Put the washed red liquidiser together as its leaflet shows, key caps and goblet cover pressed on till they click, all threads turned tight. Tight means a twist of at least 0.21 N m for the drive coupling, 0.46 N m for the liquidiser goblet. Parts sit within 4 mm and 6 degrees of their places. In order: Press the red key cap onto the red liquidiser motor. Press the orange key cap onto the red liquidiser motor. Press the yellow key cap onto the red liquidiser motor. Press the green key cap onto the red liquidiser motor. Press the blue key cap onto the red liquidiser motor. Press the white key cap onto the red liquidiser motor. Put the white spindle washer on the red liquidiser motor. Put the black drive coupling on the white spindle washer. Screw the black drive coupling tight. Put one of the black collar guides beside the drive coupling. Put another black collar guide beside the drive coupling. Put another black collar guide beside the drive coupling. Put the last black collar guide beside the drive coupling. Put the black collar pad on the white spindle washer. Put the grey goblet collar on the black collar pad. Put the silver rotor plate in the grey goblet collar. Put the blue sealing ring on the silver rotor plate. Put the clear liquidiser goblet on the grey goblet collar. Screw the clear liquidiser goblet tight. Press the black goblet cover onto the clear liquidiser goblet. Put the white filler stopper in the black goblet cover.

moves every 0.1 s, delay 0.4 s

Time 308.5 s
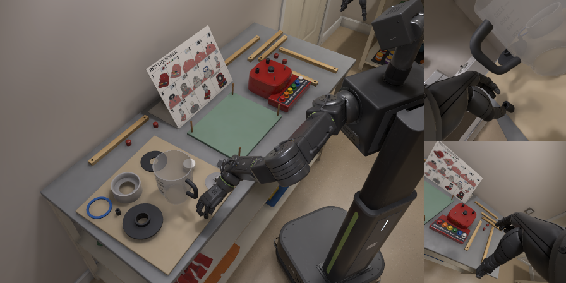C548 R633692587500600500431500573081t513490603i518589604m503590605r489590602l476588586e722666557 L487788427486598489580518557026t513480604i520441605m505442605r492467556l482467550e543695403

hold
L501499500
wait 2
L501504500t500503500i500497500m500496500
L500509500
L500513500
L500515499
L501514500
L501513500
L501508500
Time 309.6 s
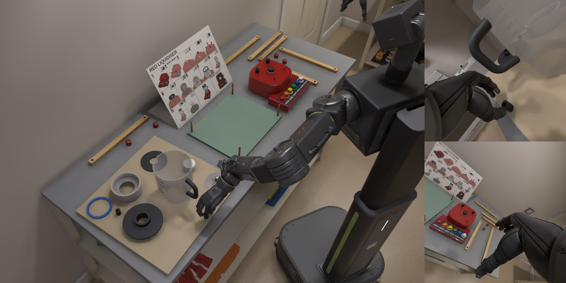C548 R633692587500600500431500573081t513490603i518589604m503590605r489590602l476588586e722666557 L487789428486598489580518557030t512482604i520439605m505439605r492467556l482467550e542695403

hold
hold
hold
Lt500497500i500502500m500502500
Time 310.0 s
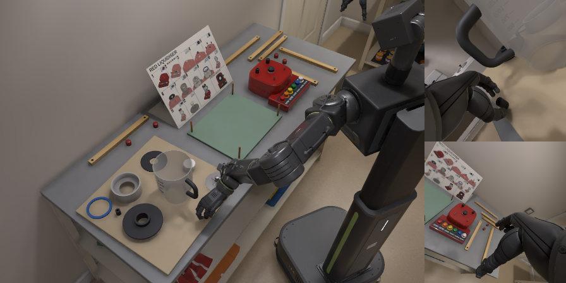C548 R633692588500600500431500573081t513490603i518589604m503590605r489590602l476588586e722666557 L487794427486598489580518557032t512483604i520438605m505438605r492467556l482467550e539698405

Lt500492500i500508500m500508500
Lt500489500i500512500m500511500
Lt500498500i500502500m500501500
Lt501494499i500502499m500502499r500500499l500500499
Lt500498500i500503500m500504500l501500500
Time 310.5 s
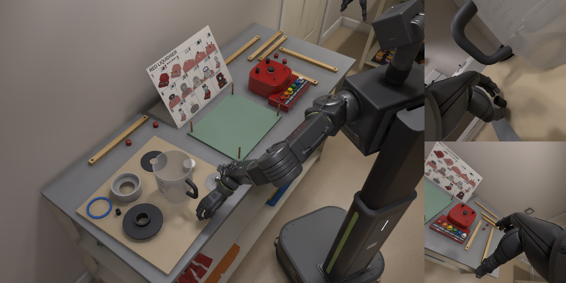C548 R633692588500600500431500573081t513490603i518589604m503590605r489590602l476588586e722666557 L487795428486598489580518557027t512480604i520441605m505440605r492467556l482467550e539698405

Lm500504500
Lt500502500i500499500m500504500l500500501
Lt500497499i500500499m500499500
Lt501492498i499502499m500501499r500499499l500500499
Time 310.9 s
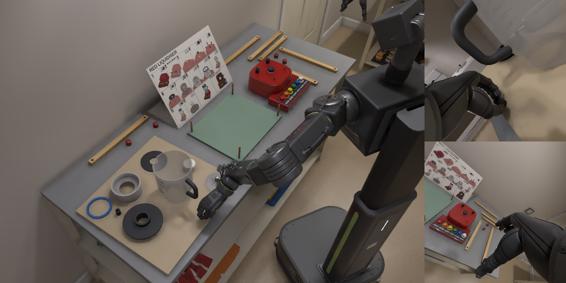C548 R633692588500600500431500573081t513490603i518589604m503590605r489590602l476588586e722666557 L487795428486598489580518557016t513474604i520446605m505445605r492467556l482467549e539698405

L501499500t501491498i499504499r500500497l501500498
L501491500t501494499
L501481500m500503499r500500498l500500498
L501466499r500500498l500500498
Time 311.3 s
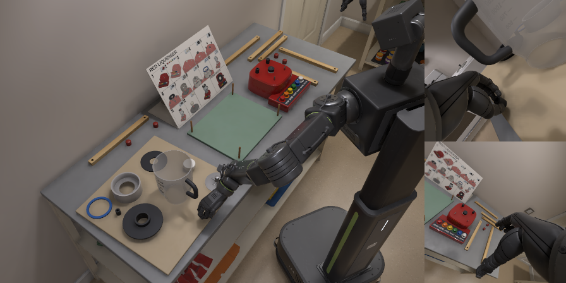C548 R633692588500600500431500573081t513490603i518589604m503590605r489590602l476588586e722666557 L487795428486598489580518557013t513473604i520447605m505447605r492466555l482467550e539698405

L501454499t500493498i500505499r500500498
L502442499r500500498l501500498
L501434500t500491497i499506498m500503499r500500498
L501430503500501500500t501490497m500504499r500500498l500500498e535466491
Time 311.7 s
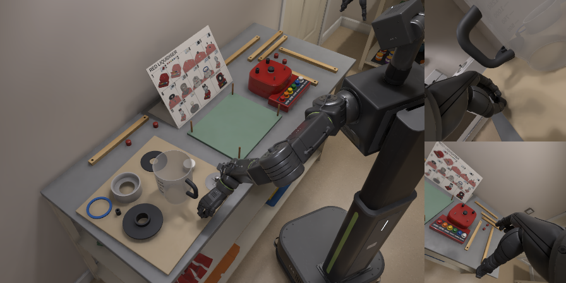C548 R633692588500600500431500573081t513490603i518589604m503590605r489590602l476588586e722666557 L487790428486598489580518557012t513472604i520447605m505448604r492466552l482467547e541696404

L500430508500502500500r500499498
L499435517500506500500t501490497l500499498
L498443528500510500500
L496454542500515500500
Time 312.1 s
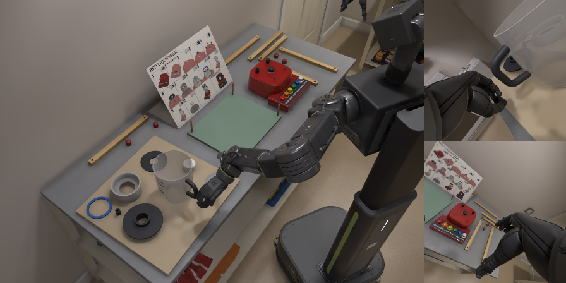C548 R633692587500600500431500573081t513490603i518589604m503590605r489590602l476588586e722666557 L487771428486598489580518557011t512472604i520448605m505448605r492467550l483467545e551685400

L494464554500518500500r500499499l500499499
L493475563500521500500
L492485568501524500500
L493493571501525500500
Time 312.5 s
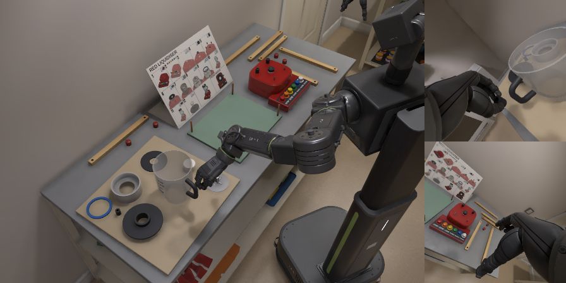C548 R633692587500600500431500573081t513490603i518589604m503590605r489590602l476588586e722665557 L486753433485598490584518552011t512472604i520448605m505449605r492466548l482466543e557679400

L493498572501525500500r499499499
L496500572501525500500
L498501572501525500500
L502501572501525500500
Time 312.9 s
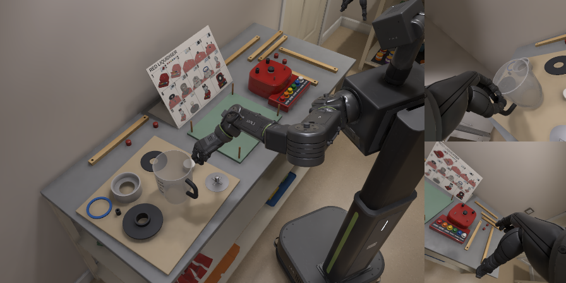C548 R633692588500600500431500573081t513490603i518589604m503590605r489590602l476588586e722665557 L484746453484598493593517531011t512472604i520448605m505449605r492465547l482465543e552676403

L505502572501525501500
L509502572501525501500
L512502571501526501500
L517502570501526500500
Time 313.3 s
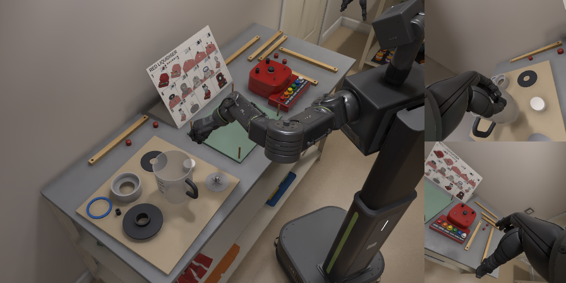C548 R633692588500600500431500573081t513490603i518589604m503590605r489590602l476588586e722665557 L483745477483599498598517504011t512472604i520448605m505449605r491464547l482465543e540680410

L520503570501525500500
L524503569501525500500
L528504568501525500500
L532504566501525500500
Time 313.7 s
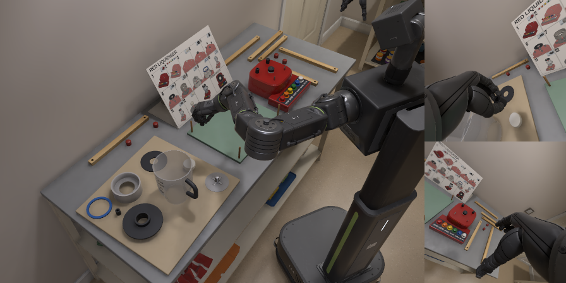C548 R633692588500600500431500573081t513490603i518589604m503590605r489590602l476588586e722665557 L485746500483599503596517477011t512472604i520448605m505449605r491464547l482465543e528687419

L535505564501525500500
L538506562501525500500
L540506561501525500500
L543507559501525500500
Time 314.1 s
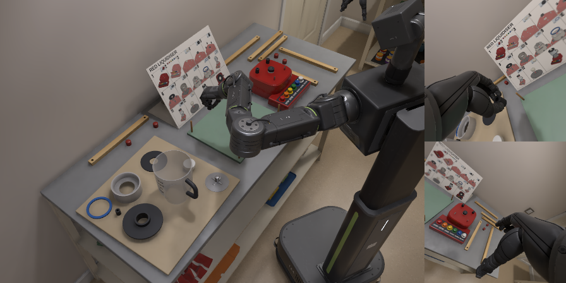C548 R633692588500600500431500573081t513490603i518589604m503590605r489590602l476588586e722665557 L493748522485599507586517452011t512472604i520448605m505449605r491464547l482465543e518697430

L546508557501525500500e493535550
L548509555501525500500
L550509553501524500500
L551509552501524500500
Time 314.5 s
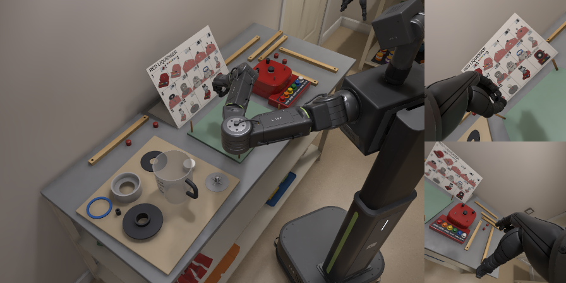C548 R633692588500600500431500573081t513490603i518589604m503590605r489590602l476588586e722665557 L506750545488599512567517428011t512472604i520448605m505449605r491464547l482465543e511713448

L552510551501523500500
L553510551501523500500
L554510550501522500500
L554509549500522500500e515516554
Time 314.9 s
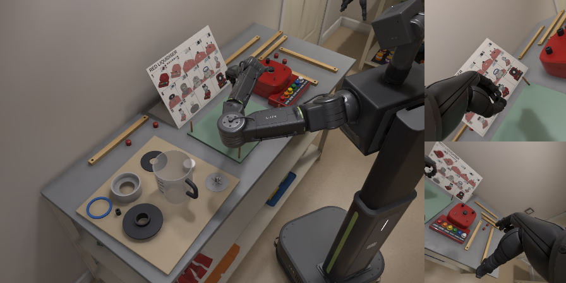C548 R633692588500600500431500573081t513490603i518589604m503590605r489590602l476588586e722666557 L522753562492599514546517413011t512472604i520448605m505449605r491464547l482465543e511723464

L555509548500521500500
L555508547501520500500
L556508547501519500500
L557508546501519500500
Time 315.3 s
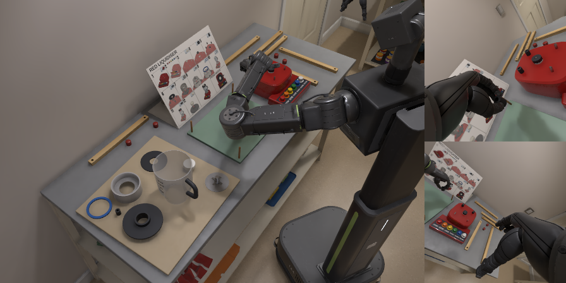C548 R633692588500600500431500573081t513490603i518589604m503590605r489590602l476588586e722666557 L539756579496599516523516404011t512472604i520448605m505449605r491464547l482465543e515731481

L557508546501518500500
L556508545501518500500
L554508543501517500500
L547508537501515500500e532498540
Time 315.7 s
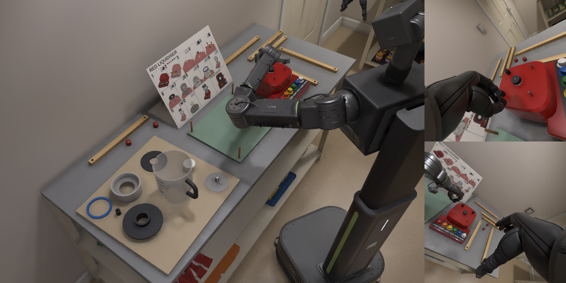C548 R633692588500600500431500573081t513490603i518589604m503590605r489590602l476588586e722666557 L557759594500599516501516401011t512472604i520448605m505449605r491464547l482465543e522735498

L538508530501512500500
L525510519501508500500
L513512509
hold
